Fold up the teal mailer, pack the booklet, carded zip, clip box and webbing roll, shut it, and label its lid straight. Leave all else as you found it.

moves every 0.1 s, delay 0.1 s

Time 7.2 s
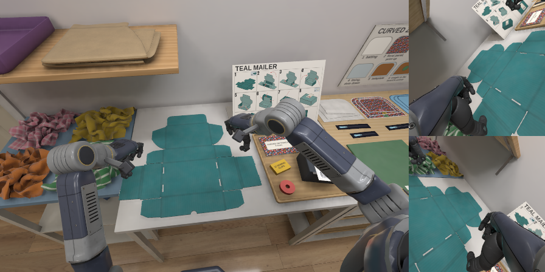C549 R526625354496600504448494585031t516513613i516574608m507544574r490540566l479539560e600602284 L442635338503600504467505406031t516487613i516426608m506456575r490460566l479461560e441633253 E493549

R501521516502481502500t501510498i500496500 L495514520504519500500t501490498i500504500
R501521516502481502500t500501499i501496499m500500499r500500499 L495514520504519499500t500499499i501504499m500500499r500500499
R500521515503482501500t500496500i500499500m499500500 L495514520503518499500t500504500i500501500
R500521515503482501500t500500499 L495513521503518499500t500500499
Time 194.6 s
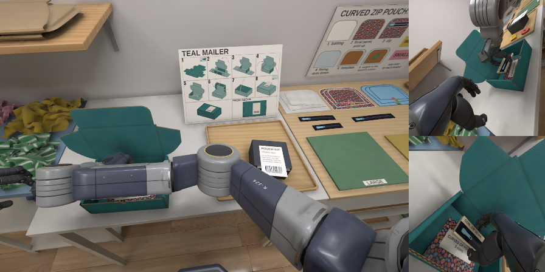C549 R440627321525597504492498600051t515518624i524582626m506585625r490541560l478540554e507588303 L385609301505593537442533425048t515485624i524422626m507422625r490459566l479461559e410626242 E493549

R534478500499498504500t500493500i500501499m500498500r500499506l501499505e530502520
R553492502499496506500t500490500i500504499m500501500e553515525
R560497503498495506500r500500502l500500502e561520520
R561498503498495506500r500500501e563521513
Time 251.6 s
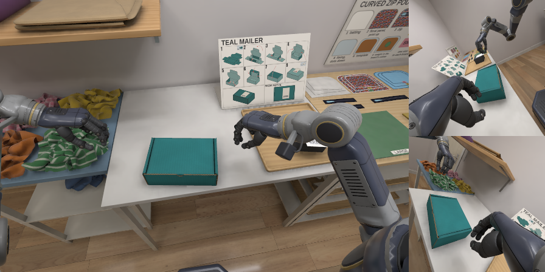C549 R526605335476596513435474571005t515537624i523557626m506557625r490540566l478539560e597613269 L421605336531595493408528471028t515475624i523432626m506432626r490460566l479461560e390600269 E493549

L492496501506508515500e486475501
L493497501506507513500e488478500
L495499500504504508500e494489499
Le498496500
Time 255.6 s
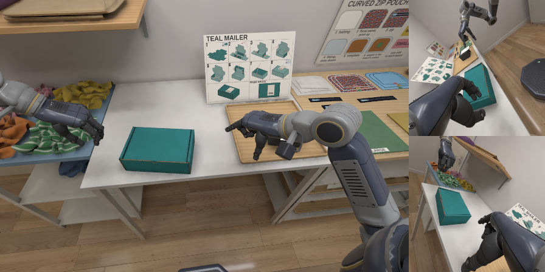C549 R526605335476596513435474572069t515490624i516605624m506542578r490540566l478539560e597613269 L416604337507600501401507485028t515475624i523432626m506432626r490460566l479461560e383589269 E493549

R505500500502500501500t500504501i500496501
R522501506507502505500t500511501i500488501
R539502512512503509500t500513501i500488501
R546503514514503510500t500512500i500490499
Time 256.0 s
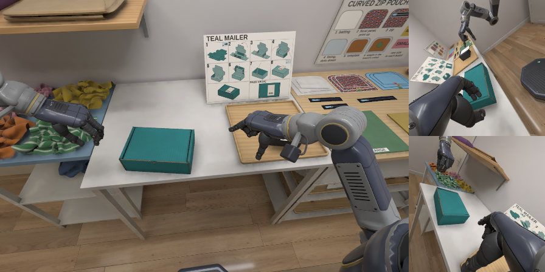C549 R531605336474595518437469571063t515493624i515599626m506543575r490540566l478539560e596617264 L416604337507600501401507485028t515475624i523432626m506432626r490460566l479461560e383589268 E493549

R546503515515503510500t500511500i500490500
R545503515515503510500t499512500i499488500
R544504515514503509500t500513500i500487500e483510485
R545504515514503509500t500511500i500489500e489506491
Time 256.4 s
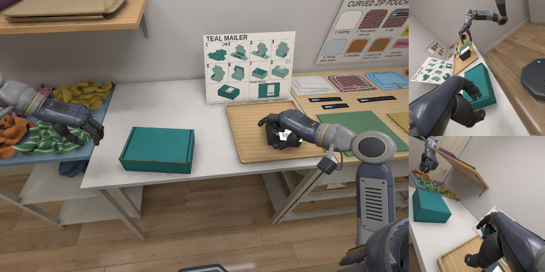C549 R550606344461583540447444564040t515509625i515584626m506544575r490540566l478539560e584626249 L416604337507600501401507485028t515475624i523432626m506432626r490460566l479461560e383589269 E493549

R546504515515503510500t500509500i500489500e492504497
R545504515515504510500t500509500i500495500e496502502
R540504513513503509500t500499500e501500505
R523502507508502505500t501507499i501490498m500500498r500500499l500500499
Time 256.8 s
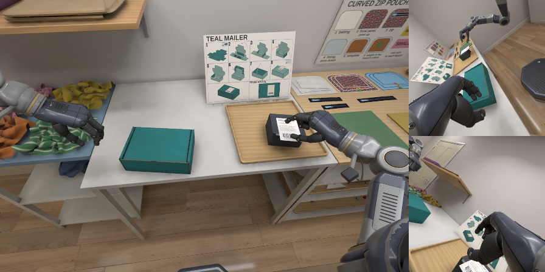C549 R570607352452565559460424551021t515521625i515571626m506543575r490540566l478539560e581628247 L416604337507600501401507485028t515475624i523432626m506432626r490460566l479461560e383589269 E493549

R506500502t500503500i500498500m500500499r500500499l501500500
Rt501509498i501492498m500500499l501500499
Rt501517495i502485495m500500497r500500497l500500498
Rt499499500i499503500m500500501r500500501l500500501
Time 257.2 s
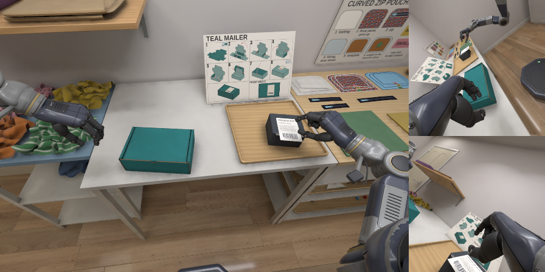C549 R576607354450558564464419546013t516527624i516566625m507543573r490540566l479539559e581628248 L416604337507600501401507485028t515475624i523432626m506432626r490460566l479461560e383589269 E493549

Ri498509502r500500501l500500501
R501506499501500500500t499490503i498511503
R501517499502500502500
R501524499503500503500
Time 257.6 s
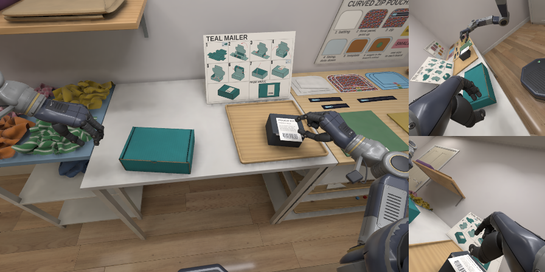C549 R576608354450558564464419546014t515527624i515567625m507543574r490540566l479539559e580628248 L416604337507600501401507485028t515475624i523432626m506432626r490460566l479461560e383589269 E493549

R501525499503499502500
R502524500503499502500
R502524499504500503500
R502522499
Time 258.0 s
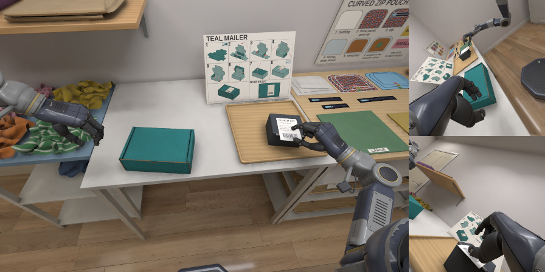C549 R577619354448553567467415542016t515525625i515568625m507543574r490540566l479539559e575630248 L416604337507600501401507485028t515475624i523432626m506432626r490460566l479461560e383589269 E493549

R501520500501500501500
R499516504t499491502
R499511509t499484504
R499507512t498478505e510497504
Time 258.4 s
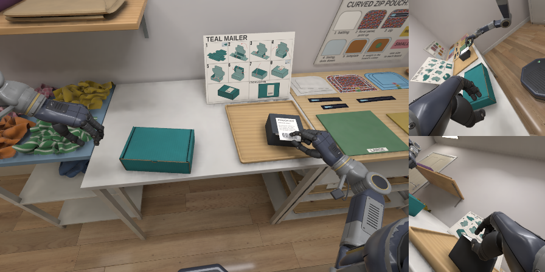C548 R578626355447549569470413538000t516541620i515568625m507543574r490540566l479539559e573631250 L416604338507600501401507485028t515475624i523432626m506432626r490460566l479461560e383589270 E493549

R497507514t496474505
R497508513t493471505
Rt490469505
Rt488467505
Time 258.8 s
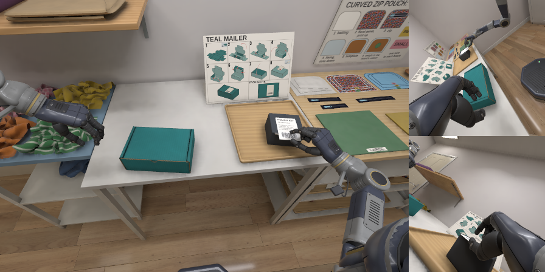C548 R578625357446549569470413538002t523539620i515568625m507543574r490540566l479539559e576630251 L416604338507600502401507485028t515475624i523432626m506432626r490460566l479461560e383589271 E493549

Rt486465504
Rt485467504
Rt491487504i500496500
Rt493492504
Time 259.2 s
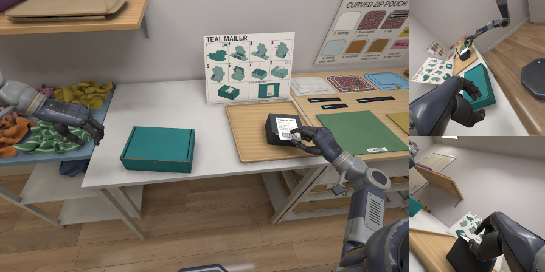C548 R579624357446549569470413538004t522537621i515568625m507543574r490540566l479539559e577630252 L416604338507600502401507485028t515475624i523432626m506432626r490460566l479461560e383589271 E493549

Rt493493504i500495500
Rt493492504i501495500
Rt494490505i501495500
Rt494490505i500495500
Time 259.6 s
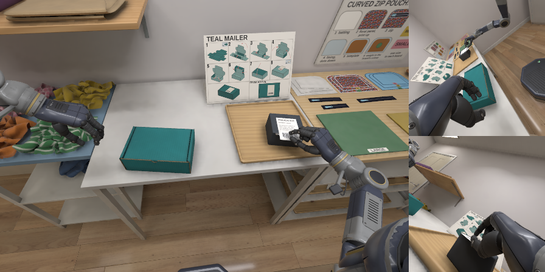C548 R578626358446549568470413539000t521547619i515563625m507543574r490540566l479539559e577630251 L416604338507600501401507485028t515475624i523432626m506432626r490460566l479461560e383589270 E493549

Rt494491505i500495500
Rt495492504i501495500
Rt496492504i501494500
Rt496492504i501492499
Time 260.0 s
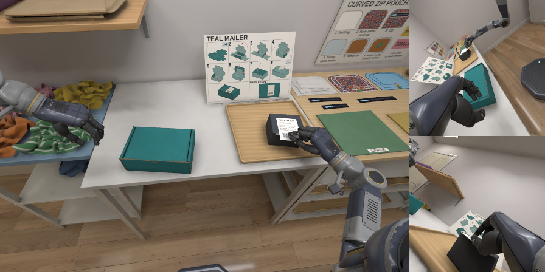C548 R578626358446549568470413539000t519550620i516559626m507543574r490540566l479539559e576630251 L416604338507600501401507485028t515475624i523432626m506432626r490460566l479461560e383589270 E493549

Rt496492504i501491499
Rt496490503i501493498
Rt496495501i502487496m500500499r500500499
Rt497501499i503482494m500500497r500500497l500500497
